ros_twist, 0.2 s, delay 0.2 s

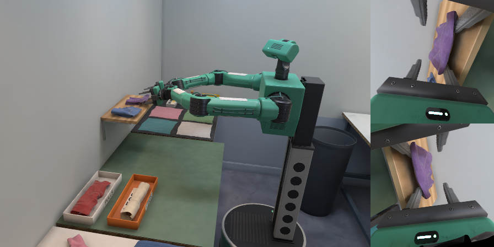R 864 -84 1148, 92 28 -28, 29 -1 96, 56. L 864 12 1148, 96 -6 -28, -28 0 -96, 56. Base. Camera 316 1724 1754, 14 -91 -39, -98 -18 5

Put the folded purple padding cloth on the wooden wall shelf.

right_twist: {linear: {x: -0.069, y: 0.002, z: -0.002}, angular: {x: 0.00, y: 0.00, z: 0.00}}
right_gripper: {position: 0.056}
left_twist: {linear: {x: -0.066, y: -0.001, z: -0.004}, angular: {x: 0.00, y: 0.00, z: 0.00}}
left_gripper: {position: 0.056}
cmd_vel: {linear: {x: 0.000, y: 0.000}, angular: {z: 0.00}}
